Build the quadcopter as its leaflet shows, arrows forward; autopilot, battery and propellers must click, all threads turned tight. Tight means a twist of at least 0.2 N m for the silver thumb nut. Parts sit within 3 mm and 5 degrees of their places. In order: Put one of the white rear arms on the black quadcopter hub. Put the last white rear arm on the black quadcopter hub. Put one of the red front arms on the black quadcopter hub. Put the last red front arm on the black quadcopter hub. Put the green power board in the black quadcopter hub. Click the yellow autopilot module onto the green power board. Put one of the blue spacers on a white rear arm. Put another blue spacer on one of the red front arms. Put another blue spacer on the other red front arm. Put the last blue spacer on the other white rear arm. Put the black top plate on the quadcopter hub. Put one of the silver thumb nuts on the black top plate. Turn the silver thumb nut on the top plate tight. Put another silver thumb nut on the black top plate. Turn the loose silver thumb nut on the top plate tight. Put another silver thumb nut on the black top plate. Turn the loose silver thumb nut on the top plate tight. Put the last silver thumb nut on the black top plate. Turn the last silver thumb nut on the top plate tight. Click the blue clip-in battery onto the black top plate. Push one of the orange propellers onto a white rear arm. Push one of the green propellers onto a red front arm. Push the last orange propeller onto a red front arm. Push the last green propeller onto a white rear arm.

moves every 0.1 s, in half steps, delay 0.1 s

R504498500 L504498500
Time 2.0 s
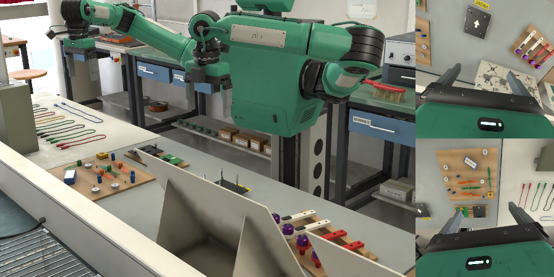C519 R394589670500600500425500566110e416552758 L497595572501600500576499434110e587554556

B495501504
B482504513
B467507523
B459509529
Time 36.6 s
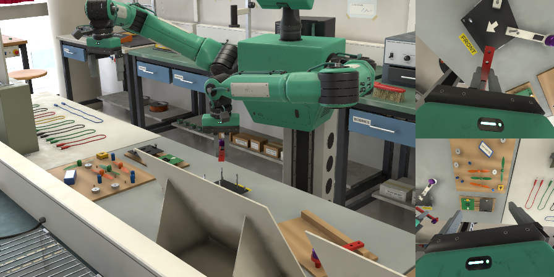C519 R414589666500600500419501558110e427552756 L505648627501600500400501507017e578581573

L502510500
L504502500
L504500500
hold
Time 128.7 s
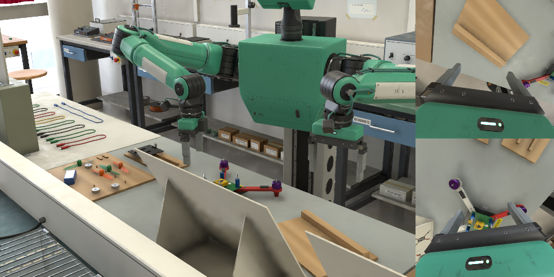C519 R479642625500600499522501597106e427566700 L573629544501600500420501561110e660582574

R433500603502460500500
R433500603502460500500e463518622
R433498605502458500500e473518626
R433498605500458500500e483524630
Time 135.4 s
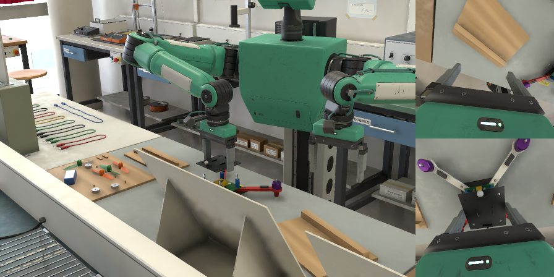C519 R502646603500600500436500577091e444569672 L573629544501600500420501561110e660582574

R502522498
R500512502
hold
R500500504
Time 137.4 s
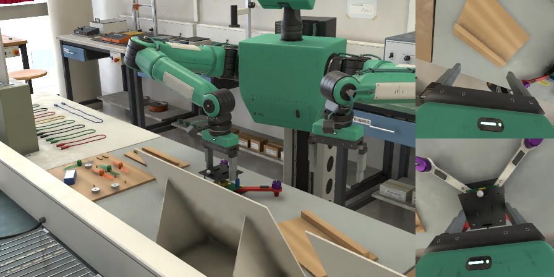C519 R503651603500600500436500577091e444572671 L573629544501600500420501561110e660582574

R500504504
R500506504
R500506502
R500504502
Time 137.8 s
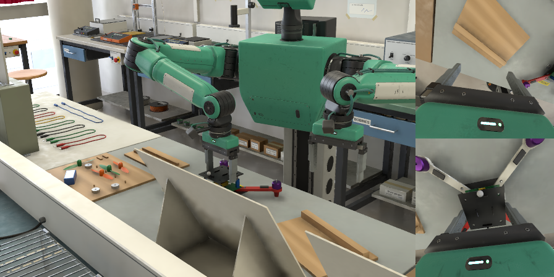C519 R503652603500600500436500577091e444572670 L573629544501600500420501561110e660582574

hold
hold
hold
R498500504
R498504504
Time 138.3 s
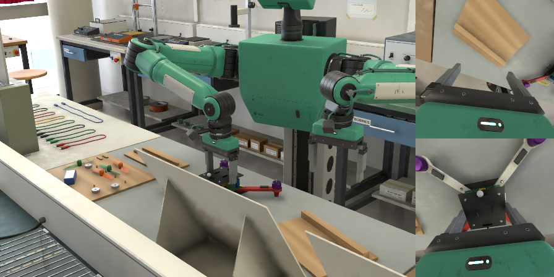C519 R503653603500600500436500577091e444573670 L573629544501600500420501561110e660582574

R500508502
R500510502
R500508502
R500504502
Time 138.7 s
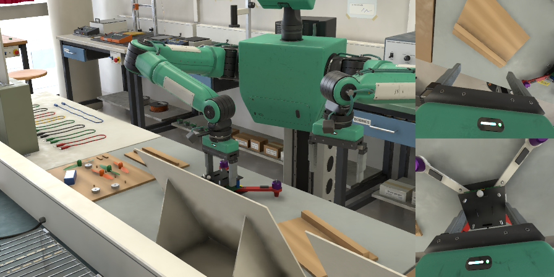C519 R503655603500600500436500577091e444574670 L573629544501600500420501561110e660582574

hold
hold
R500500504500500498513
hold
R500500504500500500500
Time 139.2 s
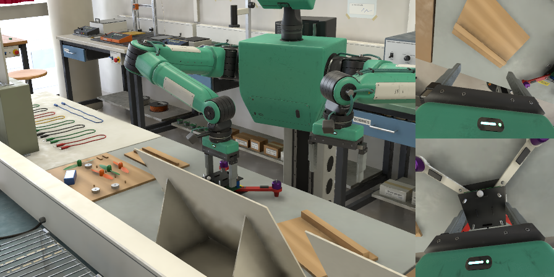C519 R503655603500600500436500577101e443574670 L573629544501600500420501561110e660582574

hold
hold
hold
R500492502
R500486502
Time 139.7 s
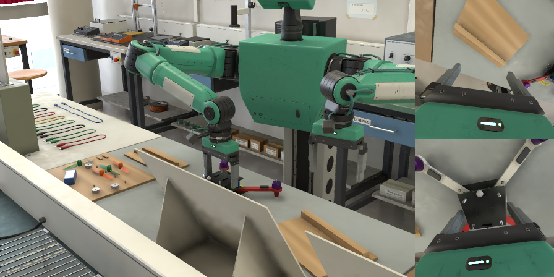C519 R503655603500600500436500577104e444574670 L573629544501600500420501561110e660582574

R498470502
R496456504
R486450506
R472454508500498500500
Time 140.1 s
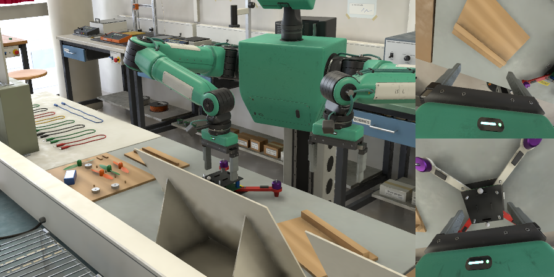C519 R501647603500600499436500577104e443570672 L573629544501600500420501561110e660582574

R448466512
R426482517500496500460e466494544
R404494521500494500460e458502554
R388498523500494500460e455510562
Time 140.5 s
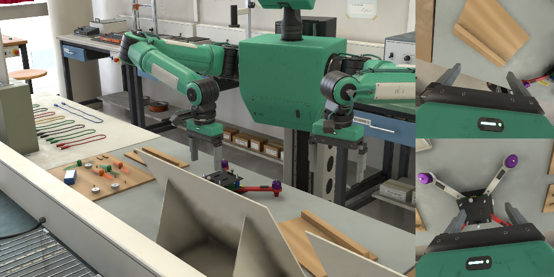C519 R486642606500600500434500575071e435569682 L573629544501600500420501561110e660582574

R380498523500494500462e457514564
R378498525500494500500e461514564
R378498525500494502500
R378500525500494502500
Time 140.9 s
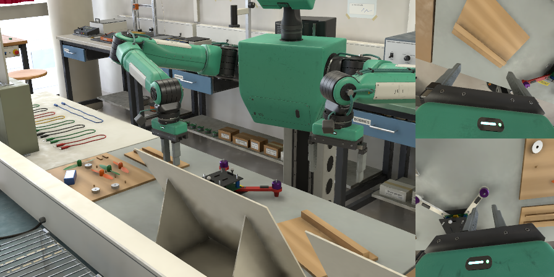C519 R456642612500600500430500571033e426571697 L573629544501600500420501561110e660582574

R378502525500494500500
R380504525500494500500
R388512523500494502500e486512532
R402524521500494502500
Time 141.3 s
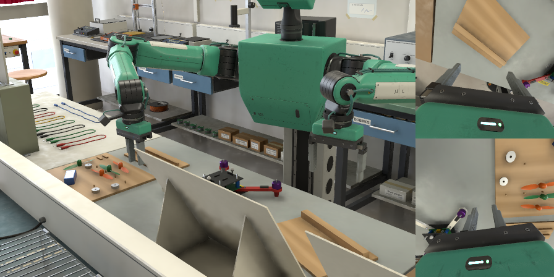C519 R431645617500600500426500568033e421575708 L573629544501600500420501561110e660582574

R424536517500496502500
R446548512500498502500
R470548506
R488540504500498500500
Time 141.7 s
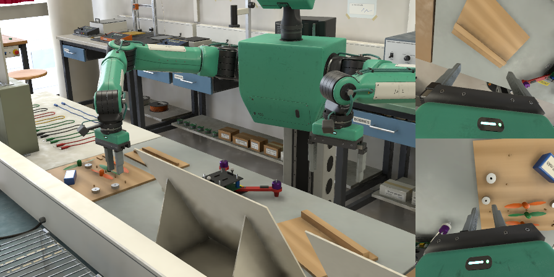C519 R421654619500600500425500567033e420581711 L573629544501600500420501561110e660582574

R498524502
R500510502
R502502502
hold
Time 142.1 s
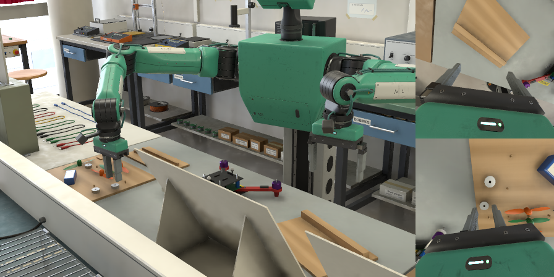C519 R420658619500600500425500566033e420582710 L573629544501600500420501561110e660582574

hold
R500498502
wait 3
R502504502
R502512502
R500520502
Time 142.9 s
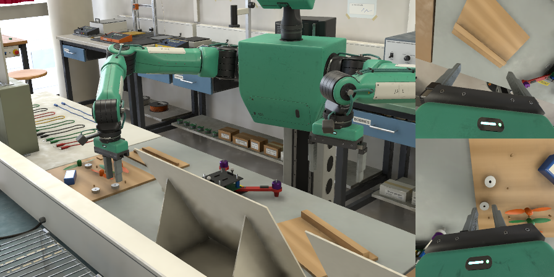C519 R420659619500600500425500566033e420583710 L573629544501600500420501561110e660582574

R500526502
R502522502
R502512502
R500502502
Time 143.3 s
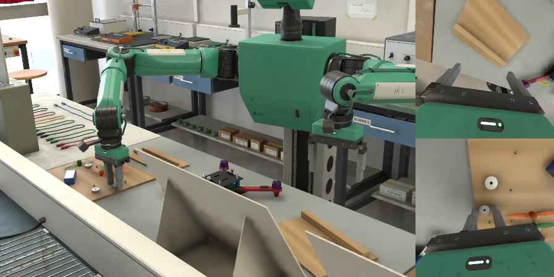C519 R421664619500600500425500566033e420585710 L573629544501600500420501561110e660582574

R500500502500502500466
hold
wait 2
R500498502
R500494502
